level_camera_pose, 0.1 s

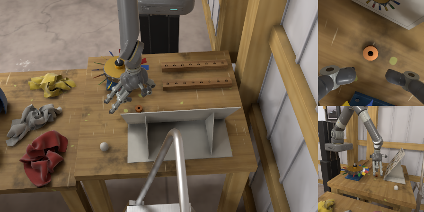R -126 1147 986, -1 100 1, -90 0 -43, 45, tips 0 -35 158, 30 125 157, 0 33 160, -30 125 157. Base. Camera 1217, -2 77 63, 100 3 0
R468787496499600501410500457045t500500500i500500500m500500500r500500500 B500500500

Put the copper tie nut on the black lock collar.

R469794494500600500410500457044r500499501
